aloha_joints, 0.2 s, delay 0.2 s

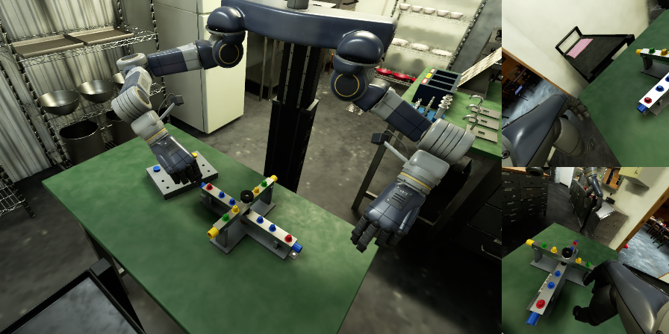R joints 44 77 -84 88 110 -70 -34, 454 -81 1014, -23 9 -97, 25 97 3, 27, tips 15 17 125, 15 75 126, 6 44 74, -10 40 66, -22 39 60. L joints 87 68 -66 104 80 -80 -11, 442 377 1059, 0 -1 -100, -94 35 -1, 37, tips 15 -21 125, 23 -72 125, 6 -73 125, -10 -40 66, -21 -39 60. Torso joints 625. Base. Camera 881 301 1527, -69 -33 -64, -48 88 6
[1.517, 1.190, -1.160, 1.808, 1.397, -1.395, -0.197, 0.38, 0.015, -0.021, 0.125, 0.023, -0.072, 0.125, 0.006, -0.073, 0.125, -0.010, -0.040, 0.066, -0.021, -0.039, 0.060, 0.775, 1.350, -1.472, 1.529, 1.917, -1.214, -0.585, 0.28, 0.015, 0.017, 0.125, 0.015, 0.075, 0.126, 0.006, 0.044, 0.074, -0.010, 0.040, 0.066, -0.022, 0.039, 0.060, 0.625, 0.000, 0.000, 0.000]

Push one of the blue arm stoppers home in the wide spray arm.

[1.516, 1.192, -1.158, 1.807, 1.398, -1.396, -0.195, 0.38, 0.015, -0.020, 0.124, 0.023, -0.072, 0.125, 0.006, -0.073, 0.125, -0.010, -0.040, 0.065, -0.021, -0.039, 0.060, 0.982, 1.286, -1.496, 1.435, 2.055, -1.429, -0.703, 0.11, 0.016, 0.027, 0.123, 0.015, 0.067, 0.124, 0.006, 0.044, 0.074, -0.011, 0.040, 0.066, -0.022, 0.039, 0.060, 0.624, 0.000, 0.000, 0.000]
